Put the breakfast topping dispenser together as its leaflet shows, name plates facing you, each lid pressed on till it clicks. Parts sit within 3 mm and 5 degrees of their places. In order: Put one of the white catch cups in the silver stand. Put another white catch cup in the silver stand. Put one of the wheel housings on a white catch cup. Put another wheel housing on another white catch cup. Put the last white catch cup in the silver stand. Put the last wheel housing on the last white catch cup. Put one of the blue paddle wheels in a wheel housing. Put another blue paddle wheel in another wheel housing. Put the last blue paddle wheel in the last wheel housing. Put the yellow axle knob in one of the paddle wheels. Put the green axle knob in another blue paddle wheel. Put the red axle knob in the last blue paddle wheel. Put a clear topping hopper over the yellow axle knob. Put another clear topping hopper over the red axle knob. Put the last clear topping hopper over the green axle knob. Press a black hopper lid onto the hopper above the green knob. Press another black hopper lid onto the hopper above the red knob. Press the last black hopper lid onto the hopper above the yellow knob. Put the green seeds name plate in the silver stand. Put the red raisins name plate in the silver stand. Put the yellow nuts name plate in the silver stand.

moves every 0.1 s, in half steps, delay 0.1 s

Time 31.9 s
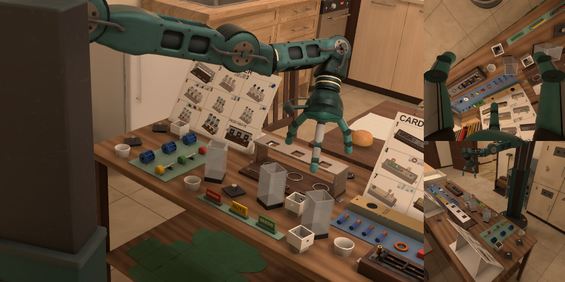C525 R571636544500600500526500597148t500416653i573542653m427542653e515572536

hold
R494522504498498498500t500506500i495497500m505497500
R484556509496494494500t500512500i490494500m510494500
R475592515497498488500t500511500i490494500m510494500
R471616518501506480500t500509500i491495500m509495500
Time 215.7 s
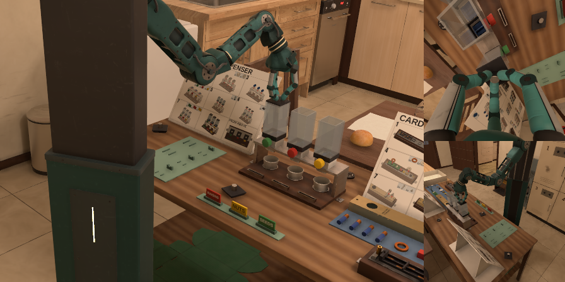C525 R562644660504600501402503521011t500486652i513508651m489506652e497612623

hold
hold
hold
R502506502
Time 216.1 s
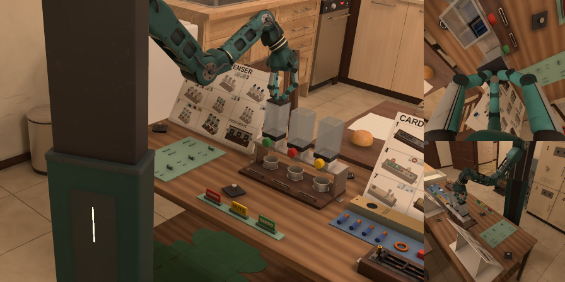C525 R562644660504600501402504521011t500486652i513508651m489506652e497612623

hold
Rt500509496i489494495m512493494
R500508500t500501500i499499500m501499500
Rt500499500i501500500m499500500
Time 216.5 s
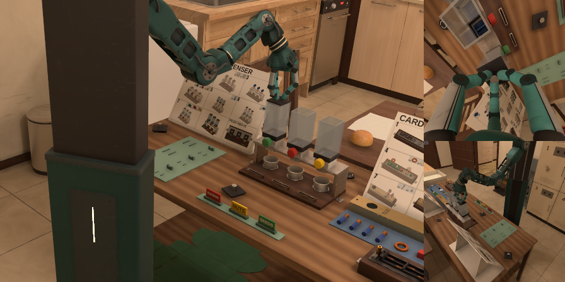C525 R562644660504600501402504521012t500486652i513508651m489507652e497612623

R500506500t500499500i501501500m499501500
R502494502t500498499i502501499m499501499
R502468502500498502500t500497500i502501500m498501500
R492448506500494502500t500491500i507504500m491505500
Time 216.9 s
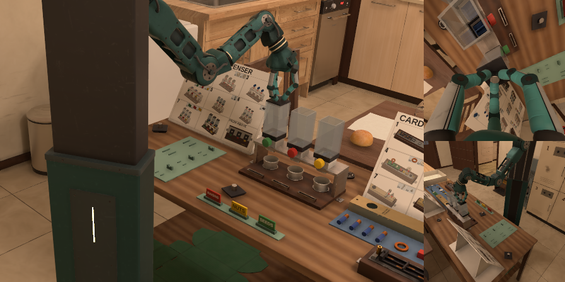C525 R562643660503600501402503521017t500483652i516509651m487508652e498612624

R473444515500488500500t500487500i512507501m487508500
R448456533500480502500t500485500i514508501m485508500
R423476552500472502500i509505501
R403496565500468502500
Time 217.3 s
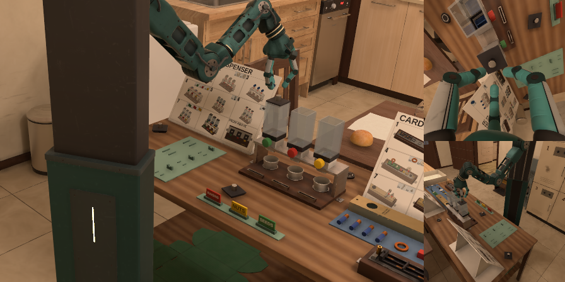C525 R555633665502600502401502510045t500469652i528516652m474515652e495611627

R395514569500466502500
R397524569498466502500
R399530569500468502500
R401534567500470502500
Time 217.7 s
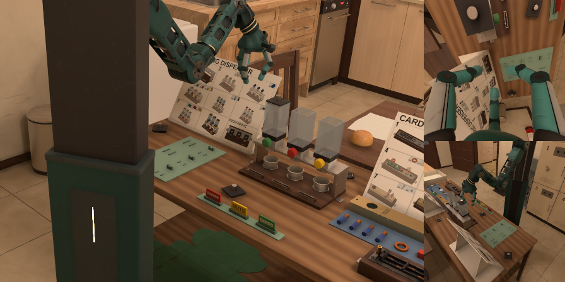C525 R534636680501600501401501486052t500466652i530517653m470517652e483615631

R401538567500470502500
R401538569500470502500
R401540569500470502500
R401542567500470500500
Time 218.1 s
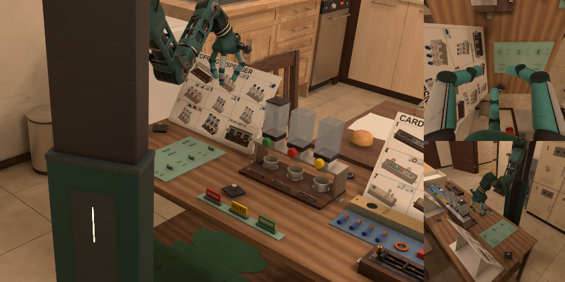C525 R513644694500600501407500464052t500466652i530517653m470517652e473617634

R403542567500472500500
R401540567500472502500
R401538569500474502500
R401536569502476502500
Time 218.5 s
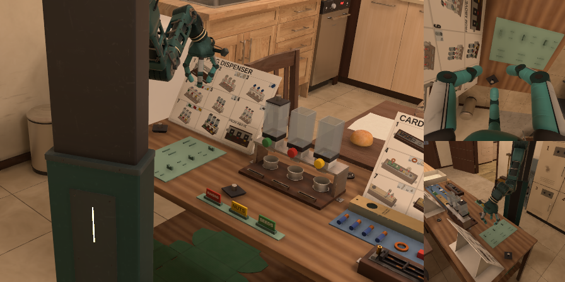C525 R493653708500600500416499446052t500466652i530517653m470517652e464615639

R401534569502478500500
R403532567500480500500
R407528565500484500500
R423520556502488500500
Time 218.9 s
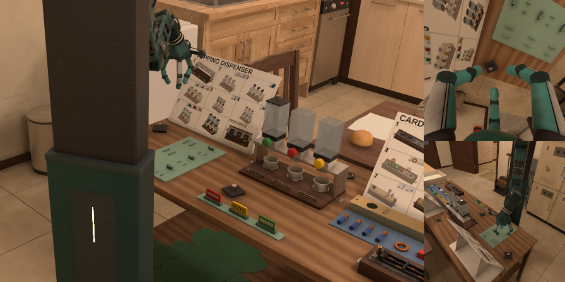C525 R473660723500600499425499434052t500466652i530517653m470517652e455608647

R444512539502492500500
R467508524502494502500
R487502511
hold
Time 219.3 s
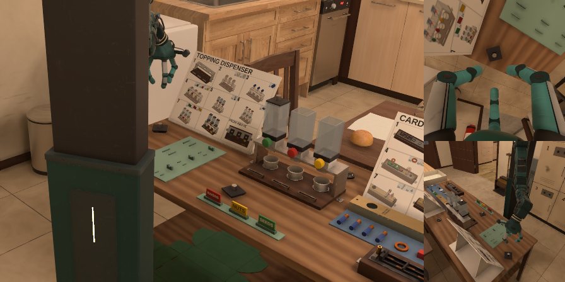C525 R462663730499600499429499429052t500466652i530517653m470517652e452602652

hold
hold
R500504500
R500512500e500510500
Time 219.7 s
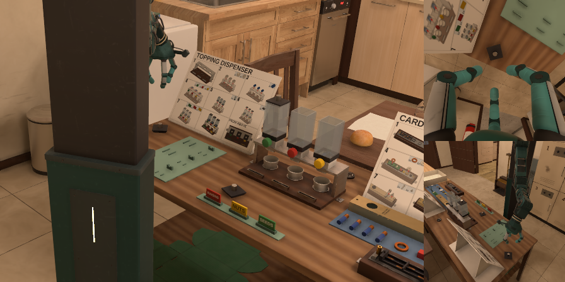C525 R462663730499600500429499429052t500466652i530517653m470517652e452602652

R500524500e500524500
R502538500e500536502
R502548500e500540502
R500550500e500540502
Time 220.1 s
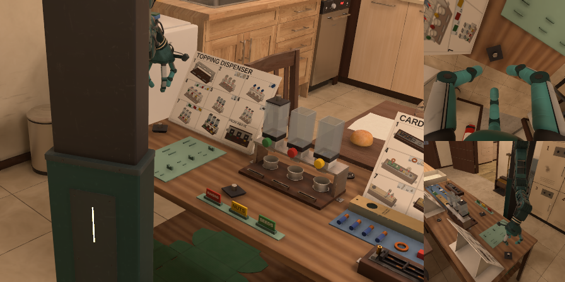C525 R462669730499600500429499429052t500466652i530517653m470517652e452609652

R500544500e498540502
R500540500e498540500
R500538500e500540500
R500540500e498540500
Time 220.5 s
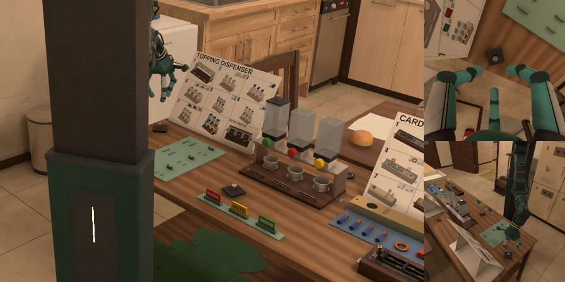C525 R462678730499600500429499429052t500466652i530517653m470517652e452617652

R500540500e498540502
R500538500e498540500
R500536500e500540500
R500540500e500540500
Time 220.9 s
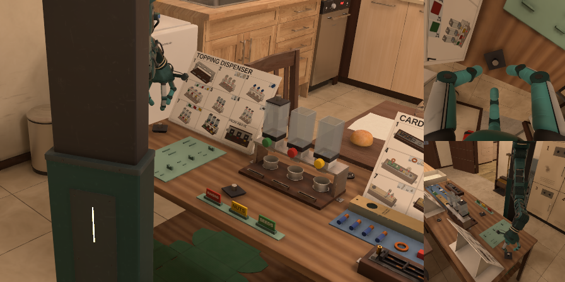C525 R462686730499600500429499429052t500466652i530517653m470517652e452625652

R500540500e500540502
R500540500e498540502
R500538500e498540500
R500530500e500540500
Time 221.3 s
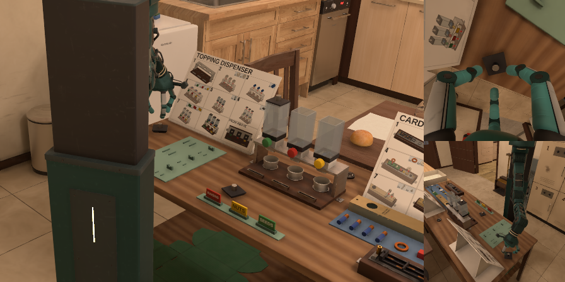C525 R462695730499600500429499429052t500466652i530517653m470517652e452634652

R500516500e500532500
hold
hold
hold
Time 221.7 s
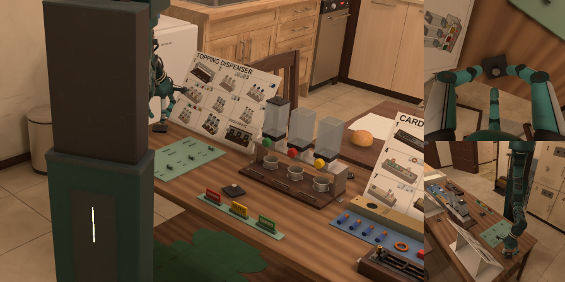C525 R462698731499600500429499429052t500466652i530517653m470517652e452638652

hold
R500504498i499500500
R500518496500500498500t500505500i495497500m504498500
R498532492
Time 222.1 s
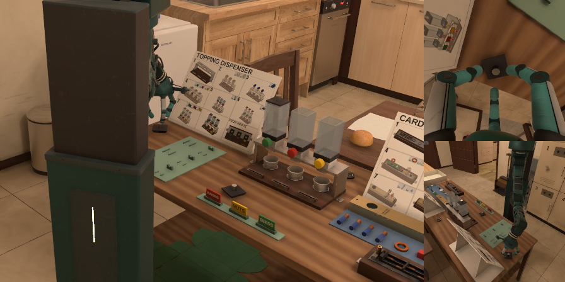C525 R462698730499600500429499429052t500466652i529517653m470517652e452638652

R498534494t500505500m504498500
R500528498t500505500i495497500m504498500
R500516500t500505500i495497500m504498500
Rt500505500m504498500
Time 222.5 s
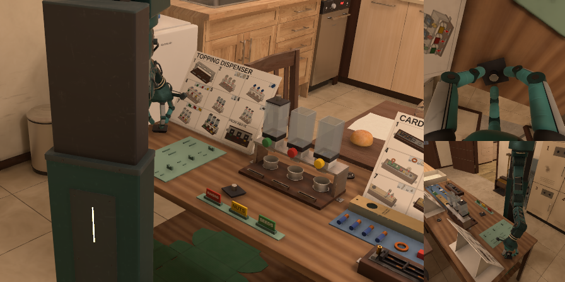C525 R462705729500600500429500429039t500473652i524514653m475514652e451638652

Rt500505500i495497500m504498500
Rt500505500i495497500m504498500
Rt500505500i495497500m504498500
Rt500505500i495497500m504498500
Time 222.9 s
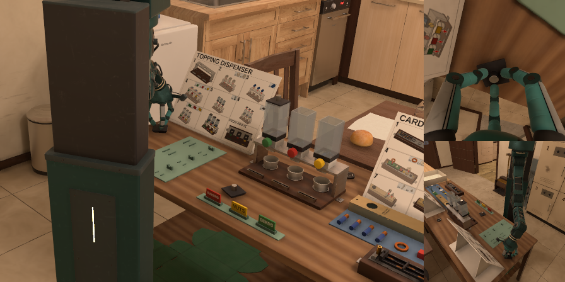C525 R462705729500600500429500429027t500479652i518510653m480512652e451638652

Rt500505500i495497500m504498500
Rt500505500i495497500m504498500
Rt500505500i495497500m504498500
Rt500500499i499499499m504498500
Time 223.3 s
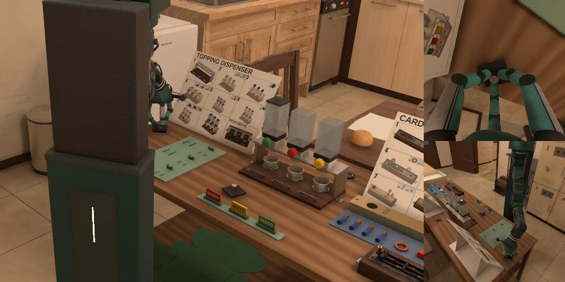C525 R462705729500600500429500429017t500484653i513508653m484509652e451638652

Rt500499500m504497500
Rt500503499i496498498m501499499
Rt500510497i489493495m507496496
Rt500514494i483490491m513492492
Rm514492492
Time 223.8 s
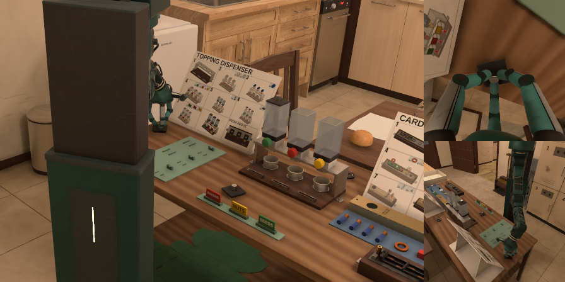C525 R462705729500600500429500429013t500486653i512507653m486508652e451638652

hold
R502494500
R508470498500502500500
R518444493500506498500
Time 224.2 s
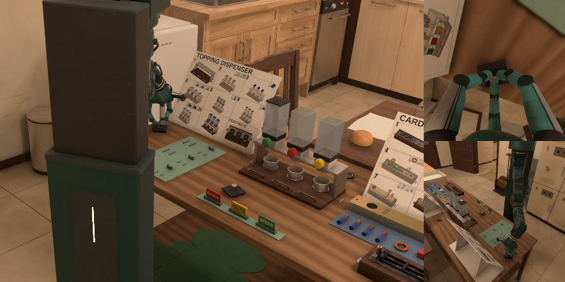C525 R462704729500600500429500429012t500486653i512507653m486508652e452639651

R541422484500510498500
R567410475500512500500t500513493i484490490
R584408466500514500500t500514492i482489488m516490490
R590414459500512498500t500516492i480488487m518489489
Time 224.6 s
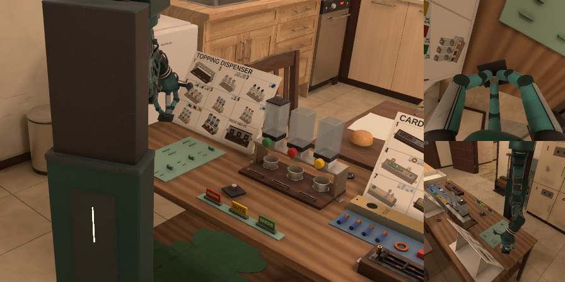C525 R472687725501600501424501435012t500486652i512507653m486508652e457642648

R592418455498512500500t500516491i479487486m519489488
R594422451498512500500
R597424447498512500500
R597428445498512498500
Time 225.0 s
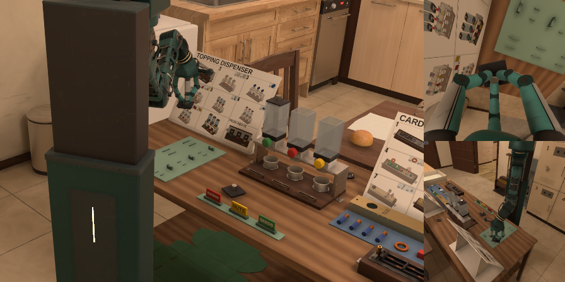C525 R491670716501600501419501442011t500487652i511507652m487508652e466642647

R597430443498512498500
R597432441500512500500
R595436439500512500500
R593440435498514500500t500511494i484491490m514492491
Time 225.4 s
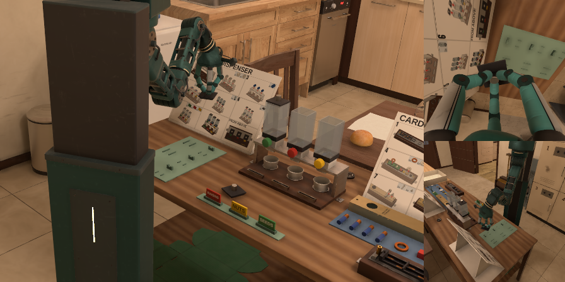C525 R511656703501600501414501449000t500492649i505503649m493504648e478640646

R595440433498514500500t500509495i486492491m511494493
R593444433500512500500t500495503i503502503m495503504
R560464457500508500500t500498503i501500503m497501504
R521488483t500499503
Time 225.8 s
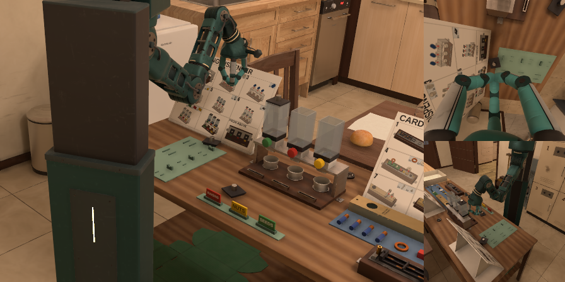C525 R530644690501600501410502457001t500490651i506504651m492505650e490635644

Rt500503501i497498501m502499501
Rt500505500m504498500
R496508504t500496500i505503500m498501500
R489532511500504500500t500490499i511506499m492505500
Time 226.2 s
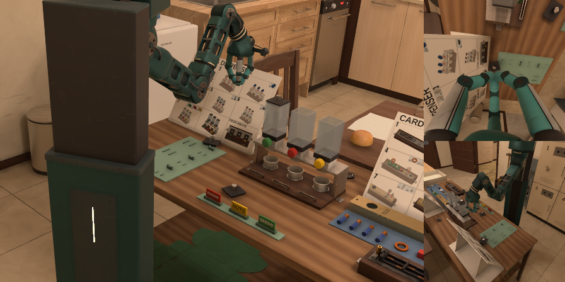C525 R531644689501600500409501458001t500491653i506504654m491505653e490635644

R477560519498510502500t500484499i515509499m487508500
R465584530498514502500t500482500i517510500m484509500
R460598538496518502500t500484500i515509500m485509500
R458604540494524502500
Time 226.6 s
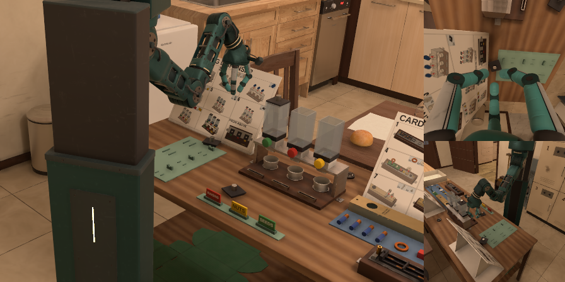C525 R525657694500600499406499465035t500473652i522513652m478513652e483641642

R458602540494530504500
R460602536494534504500t500498500
R466600532492536504500
R471596526492536504500
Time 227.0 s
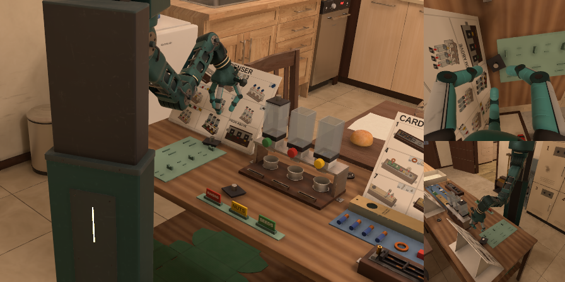C525 R517679702496600494401495486051t500466652i529517652m470517652e478640645

R479586517492534504500
R486566507496522502500
R494542500498510500500
R498522498500504500500
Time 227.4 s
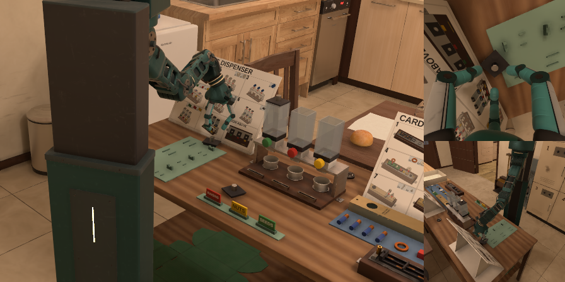C525 R513695704492599490400492506052t500466652i529517652m470517652e477636649

hold
hold
R498516494t500501500i499500500m501500500
R495532490t500505500i496498500m504498500
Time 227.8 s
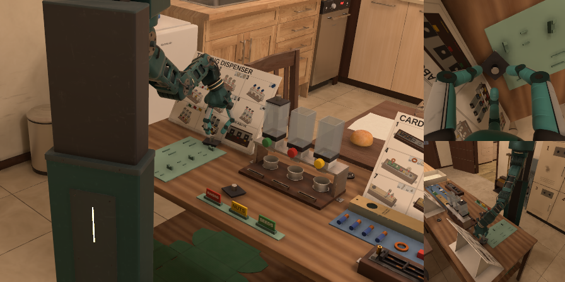C525 R513697704492599491401492507052t500466652i529517652m470517652e477636649

R495534490
R498526496t500505500i496498500m504498500
R500514498t500505500i496498500m504498500
Rt500505500i496498500m504498500
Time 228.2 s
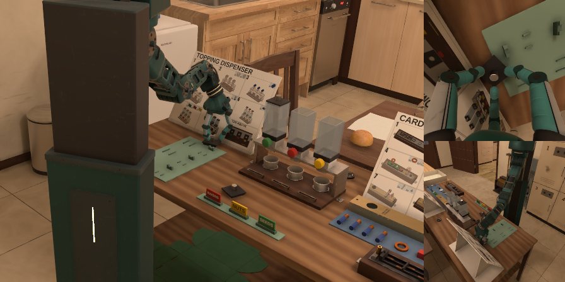C525 R512704703492599490401492507042t500471652i526515652m474515652e477638648

R500500500t500505500i496498500m504498500
Rt500505500i496498500m504498500
Rt500505500i496498500m504498500
Rt500505500i496498500m504498500
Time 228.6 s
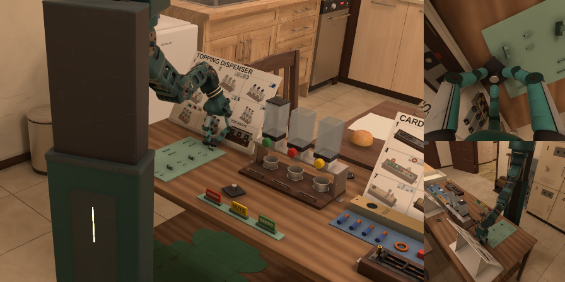C525 R512704703492599491401492507031t500478652i521512652m478512652e477638648

Rt500505500i496498500m504498500
Rt500505500i496498500m504498500
Rt500505500i496498500m504498500
Rt500505500i496498500m504498500
